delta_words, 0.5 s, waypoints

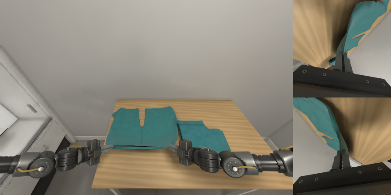R 140 648 298, -57 61 55, 0 66 -75, 4. L -207 649 298, 65 57 51, 0 -66 75, 4. Base. Head 0 42. Camera 778, 0 67 74, 100 0 0

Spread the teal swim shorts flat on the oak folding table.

R down 18 near 19 tipnear 2 cw 1 open 2 L left 1 down 17 near 19 tipnear 1 open 2 B500500500 E499501
